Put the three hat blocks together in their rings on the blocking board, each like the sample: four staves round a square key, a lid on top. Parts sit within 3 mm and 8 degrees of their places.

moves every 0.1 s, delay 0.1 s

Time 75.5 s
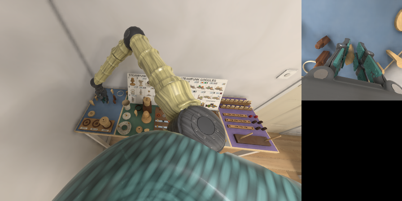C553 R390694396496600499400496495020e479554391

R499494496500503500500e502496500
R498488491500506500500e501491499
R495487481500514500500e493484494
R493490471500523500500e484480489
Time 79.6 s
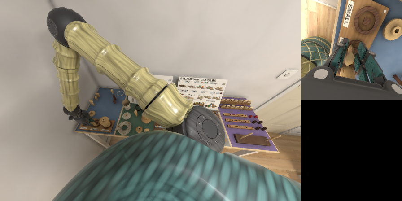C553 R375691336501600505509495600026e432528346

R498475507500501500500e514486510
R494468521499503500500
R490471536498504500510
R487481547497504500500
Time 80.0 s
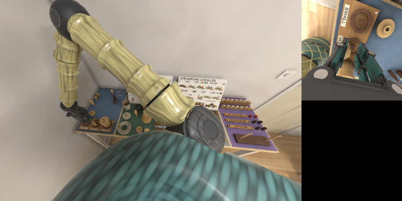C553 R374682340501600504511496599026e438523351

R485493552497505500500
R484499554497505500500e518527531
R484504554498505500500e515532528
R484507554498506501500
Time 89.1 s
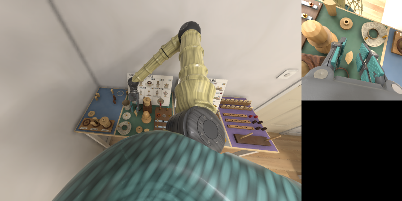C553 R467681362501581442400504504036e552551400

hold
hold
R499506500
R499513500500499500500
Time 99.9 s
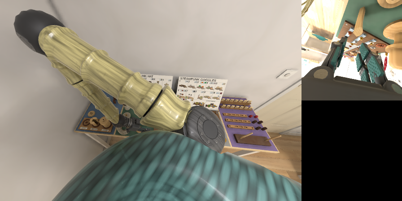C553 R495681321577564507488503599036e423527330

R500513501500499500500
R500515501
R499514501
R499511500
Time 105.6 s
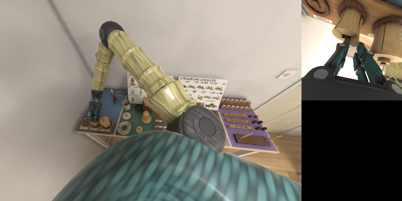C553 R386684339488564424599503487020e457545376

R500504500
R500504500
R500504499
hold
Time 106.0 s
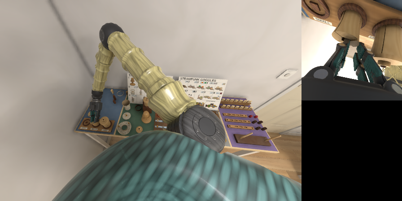C553 R386686339488564424599503487020e456546376

hold
hold
R500500500500500500514
R500500500500500500506
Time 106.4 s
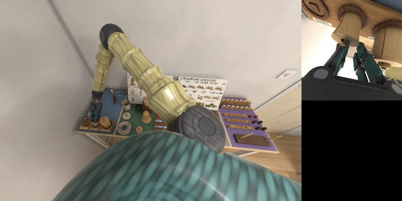C553 R386687339488564424599503487020e456547376

hold
hold
hold
hold
R500495500
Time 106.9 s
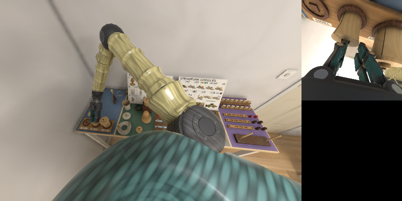C553 R386687339488564424599503487026e456547376

R501485500
R502473506503498500504
R504464516506495499500
R507464528510492499500
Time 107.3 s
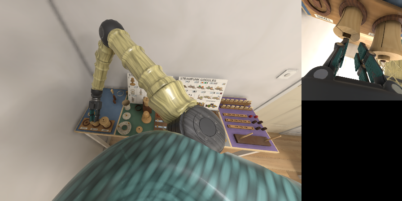C553 R386681340488565425599503488027e457541376

R510472539514488499500
R512483547516486499500
R512492551517485500500
R513498552518485501500
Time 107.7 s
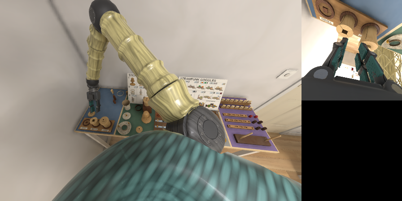C553 R390669356500578437600503504030e456525369

R513502553518485501500e494490490
R513505553518485502500
R512508553518485503500
R512511552518485504500
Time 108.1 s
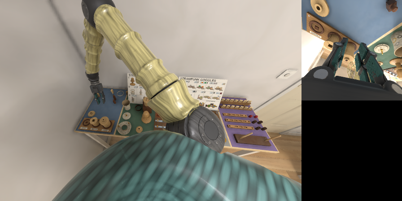C553 R396669378509591459597502526030e454521366

R512513552518485505500
R512514551517485506500
R511515549516486507500
R510515541513489506500
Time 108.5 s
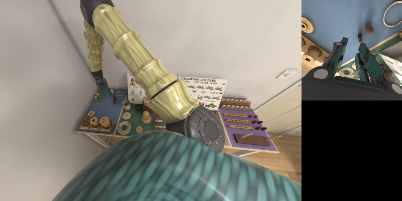C553 R401675400507598484589501546030e454521365

R507514529510492505500
R504510517507495503500
R501504507
hold
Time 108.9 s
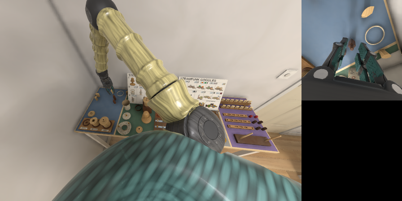C553 R404680413501600499582500557030e456524368

R500500500
hold
hold
R500507500
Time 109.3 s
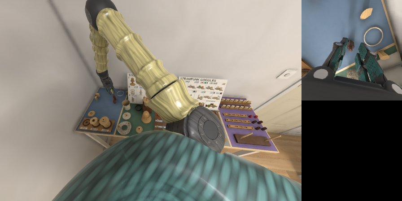C553 R404681414501600500582499557030e455524368

R499514500
R499519500
R499518500
R501515500
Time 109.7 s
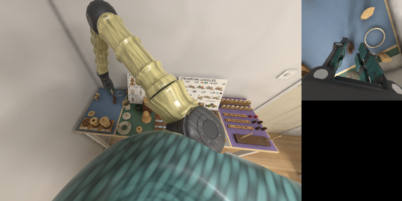C553 R404686414501600500582499557030e454528369

R500510500500500501500
hold
hold
hold
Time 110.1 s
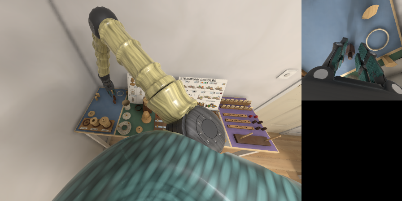C553 R404691414501600500582500557030e453532370

R500500499500500500477
hold
hold
hold
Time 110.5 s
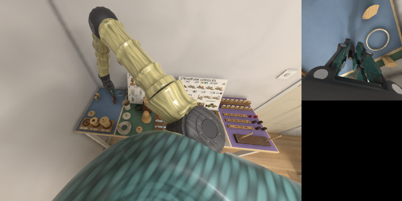C553 R404691414501600500582500557011e453532370

hold
R500500500500500500496
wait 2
R500491500
R500481500
R500468499
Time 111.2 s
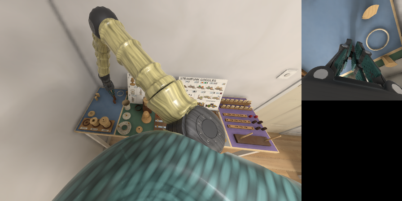C553 R404690414501600499582500557011e454531369

R500459497
R496456488500501499500
R492460476500503499500
R487471464500505500500
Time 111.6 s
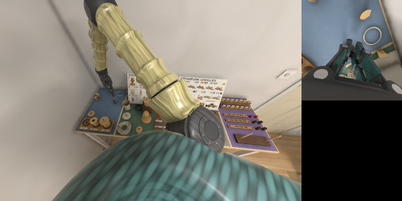C553 R403674412500600500582500557011e456518365

R484481456499506500500
R483489452499506500500
R482493451500506500500e482485470
R483496451500507500500
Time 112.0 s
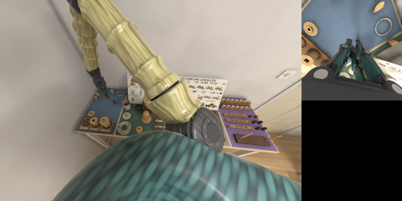C553 R397664395500600500587500550011e451507353

R483498451500507500500
R483501450499507500500
R482502451499507500500
R482503452500507500500
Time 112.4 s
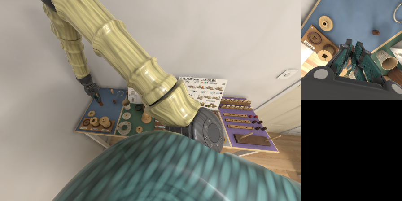C553 R390664374500600500591500541011e442502339

R483505452500506500500
R484507453500506500500
R485508458499506501500
R490509470499504501500
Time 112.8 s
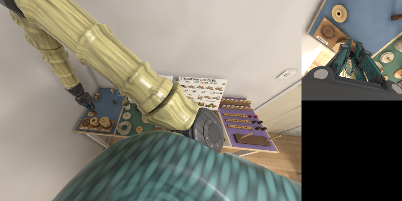C553 R383666353500600500595500531011e433502323

R494510483500502500500
R498507493500501500500
hold
R500499500
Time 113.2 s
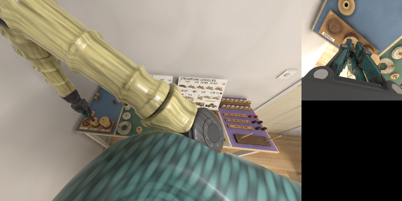C553 R380669344500600500596500527011e428504317

hold
hold
hold
R500503501
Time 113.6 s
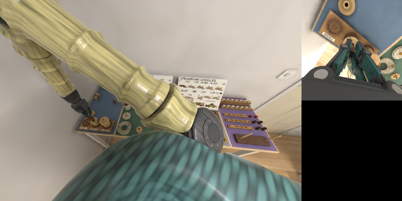C553 R380669344500600500596500527011e429504318

R500506501499500501500
R500507501
R500507501
R501508500
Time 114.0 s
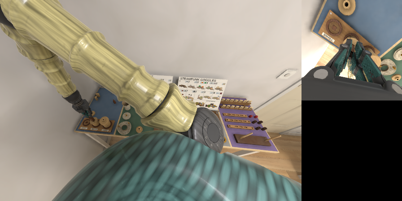C553 R379672345499600499596501527011e429506320

R500509499
R500510500
R500511500
R500512500
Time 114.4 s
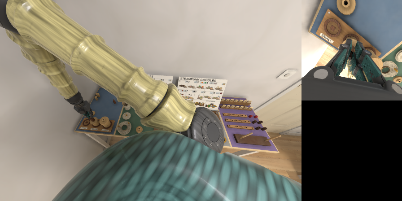C553 R380676345499600499596501527011e427509321

R500513500
R500512499
R500512499
R500512500
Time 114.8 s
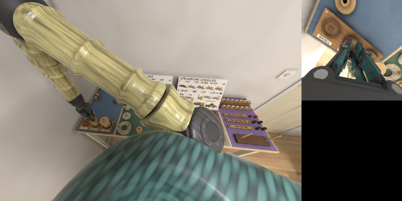C553 R380681345499600499596501527011e425513322

R500512500
R499510500
R500507499
R500503499
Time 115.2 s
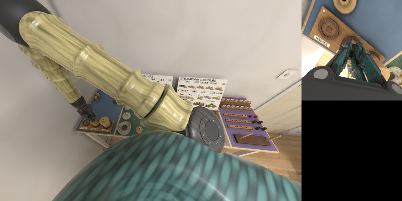C553 R380686345499600499596501527011e424517323

hold
hold
R500500500
hold
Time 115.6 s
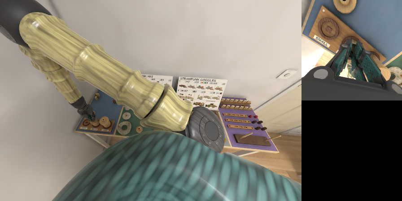C553 R379686345499600499596501527011e423518323

hold
hold
R500500500500500500514
R500500500500500500506
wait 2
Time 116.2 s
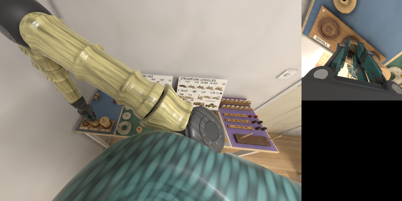C553 R380686345499600499596501527018e423518323

R500497500
R500491500
R499482501
R497473503
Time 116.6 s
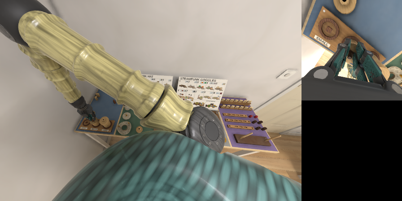C553 R380686345499600499596501527017e424517322

R490475510500499499523
R480493521
R471513530
R469525533500500499500
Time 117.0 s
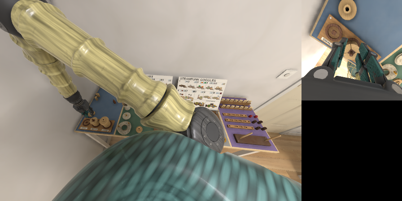C553 R375677350499600499596501528039e425513323

R472528530
R476527525501499500500
R481524521
R487520515
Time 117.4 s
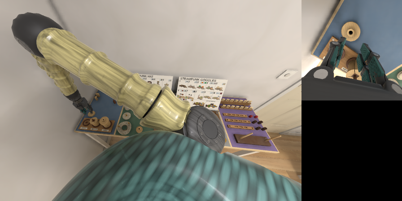C553 R363688362501600499596499529040e421530329

R492515508
R497507503
hold
hold
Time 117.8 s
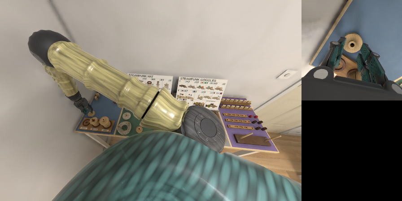C553 R359694366501600499596499529040e419539331

hold
hold
R500507500
R501514500
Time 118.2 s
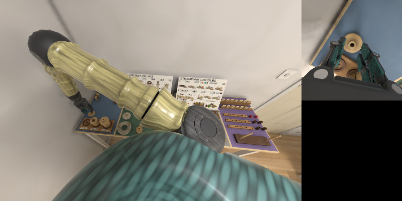C553 R359694367501600499596499529040e419538331

R501517500
R500515501
R500512500
R500509499
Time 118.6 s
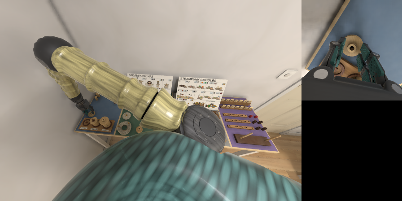C553 R359701367501600499596499529040e419544332

R500504500
R500501500
R500500500500500500475
hold
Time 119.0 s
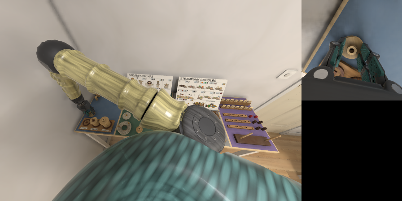C553 R359703367501600499596499529040e418546332

hold
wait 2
R500500500500500500491
hold
hold
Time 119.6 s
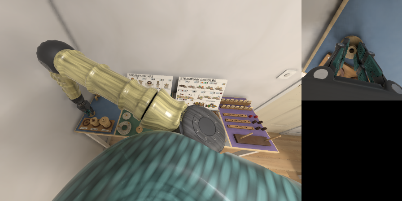C553 R359703367501600499596499529023e418546332

R500491499
R501481498
R505468493
R511460487
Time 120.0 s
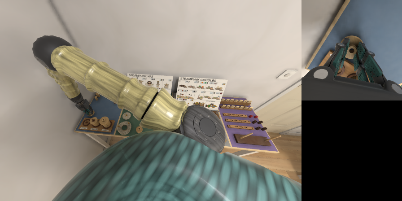C553 R360698366501600500596500529023e419543331

R517457480
R522460474
R526465469
R528471466
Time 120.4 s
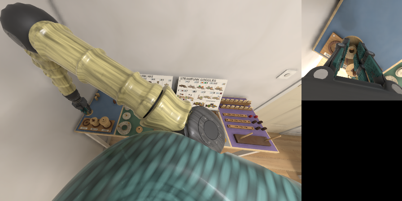C553 R367681357500600500596500529023e422523326

R529480464
R528490465
R520503476
R510512487
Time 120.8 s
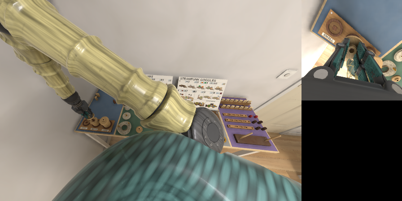C553 R379673343500600500596500529023e426508317

R503511495
hold
hold
hold
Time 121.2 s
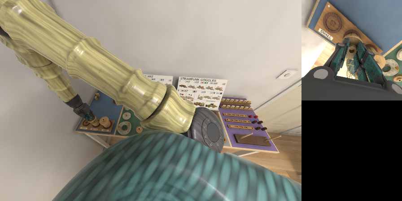C553 R381677341501600499596499529023e425509316

R500502500
R500506501500500501500
R501507500
R501507499
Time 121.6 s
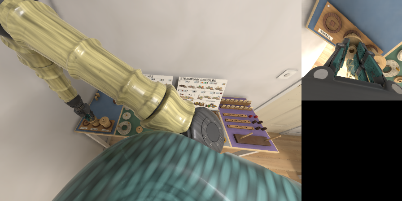C553 R381678341500600499596500529023e425510317

R500507500
R500508500
R500508500
R500509500
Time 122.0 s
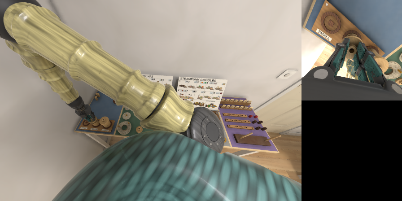C553 R381682341500600499596500529023e424513318

R500509500
R500508499
hold
hold
